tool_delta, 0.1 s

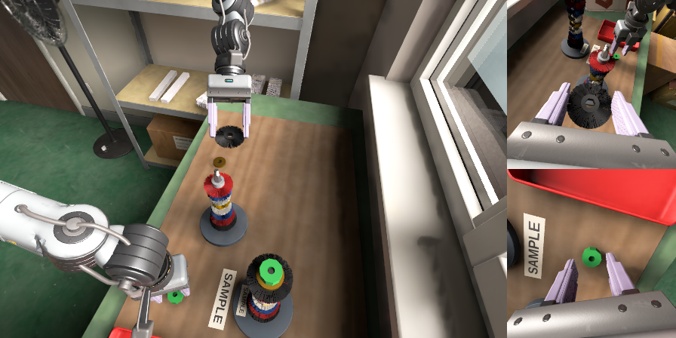R -156 560 133, 0 100 0, -97 0 -24, 45. L -46 378 420, 0 65 -76, -100 0 0, 64. Base. Camera 615, 2 77 64, 100 -2 0

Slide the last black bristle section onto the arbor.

R500500500 L545507522494500505492 B500500500
